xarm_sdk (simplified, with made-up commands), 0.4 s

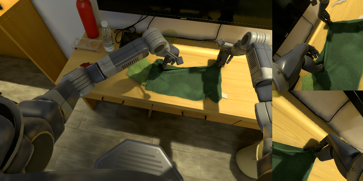R 688 -332 524, -14 -1 -99, 99 0 -14, 0, tips 15 36 124, 21 50 125, 6 48 126, -13 47 122, -28 49 109. L 573 -55 580, 3 -2 -100, -80 60 -3, 32, tips 15 -23 125, 21 -70 125, 4 -70 125, -13 -71 122, -28 -72 109. Camera 99 12 1104, 49 10 -87, 20 -98 0
right.set_servo_cartesian([688.2, -332.1, 524.3, -172.2, 0.3, 90.1])
right.set_gripper_position(0)
right.move_thumb(14.9, 35.8, 124.4)
right.move_index(21.2, 49.7, 125.5)
right.move_middle(5.6, 48.3, 126.0)
right.move_ring(-12.5, 46.7, 121.6)
right.move_little(-28.1, 49.0, 109.1)
left.set_servo_cartesian([573.5, -54.6, 579.6, -178.1, 0.3, -126.5])
left.set_gripper_position(281)
left.move_thumb(14.9, -23.4, 124.7)
left.move_index(21.3, -69.8, 125.2)
left.move_middle(4.0, -70.3, 125.3)
left.move_ring(-12.8, -70.6, 121.9)
left.move_little(-27.9, -72.4, 109.4)

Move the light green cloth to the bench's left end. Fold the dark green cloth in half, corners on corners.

right.set_servo_cartesian([688.0, -332.7, 523.9, -172.1, 0.4, 90.1])
right.move_thumb(18.5, 67.8, 108.8)
right.move_index(18.3, 30.0, 115.5)
right.move_middle(5.0, 37.7, 119.9)
right.move_ring(-12.5, 47.3, 121.6)
right.move_little(-28.0, 49.0, 109.1)
left.set_servo_cartesian([634.7, -12.2, 573.7, -172.7, 0.3, -104.3])
left.set_gripper_position(293)
left.move_thumb(15.0, -23.2, 124.7)
left.move_index(21.4, -70.8, 125.2)
left.move_middle(4.0, -70.6, 125.3)
left.move_ring(-12.8, -71.6, 121.9)
left.move_little(-27.9, -72.5, 109.4)
